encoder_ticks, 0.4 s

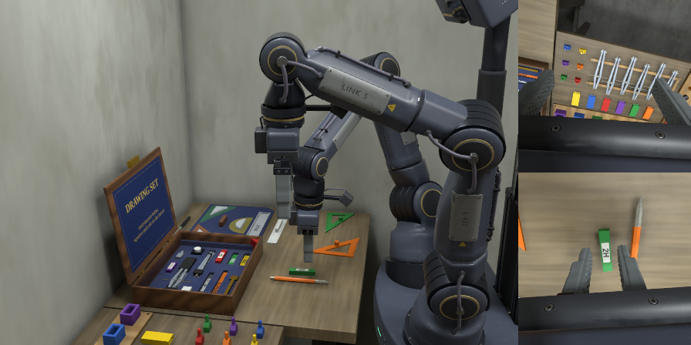R joints -27 21 11 115 -23 59 55, 335 -47 55, 0 0 -100, 5 100 0, 28. L joints -4 5 4 62 -22 114 -1, 375 322 345, 0 0 -100, 0 100 0, 110. Torso joints 333. Base. Camera 340 1212 695, 8 -94 -33, -100 -8 -3
1742,2287,2169,3356,1786,2718,2668,28,2004,2104,2091,2755,1796,3347,2034,110,333,0,0,2048

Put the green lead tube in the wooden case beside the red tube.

1743,2296,2166,3358,1782,2707,2670,28,2004,2104,2091,2755,1796,3347,2034,110,333,0,0,2048
